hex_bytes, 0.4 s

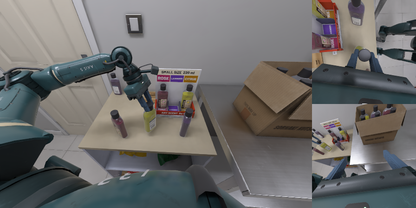R 507 97 -59, -7 59 81, 100 3 6, 110. L -31 306 324, 38 91 -14, -34 -1 -94, 32. Base. Head 20 42. Camera 507, 0 68 74, 100 0 0

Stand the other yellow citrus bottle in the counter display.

8008008008008008000009116F37F59798044C3FFF800800800800800
